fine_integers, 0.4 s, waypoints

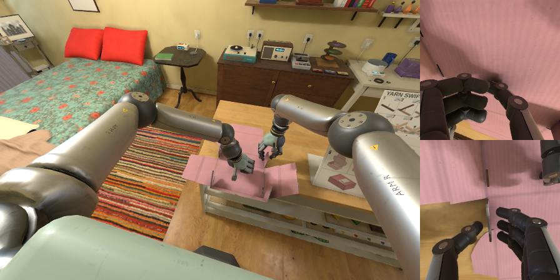R 641 -141 878, -15 1 -99, 0 100 2, 22, tips 0 -21 145, 23 19 146, 0 19 146, -23 18 146. L 560 -28 838, 25 -29 -92, 10 96 -27, 0, tips 0 -1 144, 23 -11 108, 0 -12 108, -23 -11 108. Base. Head 15 49. Camera 126 20 1527, 63 17 -76, 26 -97 0
64078,-14146,87761,36,-29912,-223,2241,0,-2083,14475,2303,1878,14637,0,1928,14632,-2303,1832,14626,55982,-2840,83833,957,28438,-4181,0,0,-95,14388,2303,-1079,10804,0,-1154,10802,-2303,-1092,10815,0,0,0,2613,8591

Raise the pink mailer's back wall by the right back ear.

64190,-14142,87191,33,-29905,-232,2264,0,-2103,14456,2303,1854,14624,0,1967,14639,-2303,1862,14632,55861,-2492,82682,961,28542,-3942,1633,0,2301,15287,2303,-1089,10797,0,-1140,10787,-2303,-1101,10807,9,2,0,2612,8586
